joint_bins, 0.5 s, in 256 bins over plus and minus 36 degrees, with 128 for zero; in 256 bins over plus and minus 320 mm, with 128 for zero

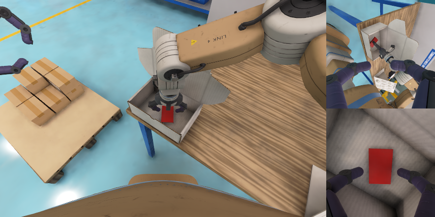R joints 101 -13 -120 82 -61 4 -82, 400 -17 35, 17 -1 -98, -5 -100 0, 59, tips 0 -38 135, 0 38 138. L joints 133 78 -100 115 -67 40 -77, 368 296 330, 27 -67 -69, 62 -43 66, 32, tips 0 25 130, 0 -24 130. Torso joints 480. Base. Head 0 57. Camera 93 3 535, 54 0 -84, 0 -100 0

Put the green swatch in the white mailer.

179 148 169 168 96 161 146 120 128 128 129 128 128 128 128 128 128 128 128 128 128 65 128 128 128 128 128 128 128 128 128 128 128 128
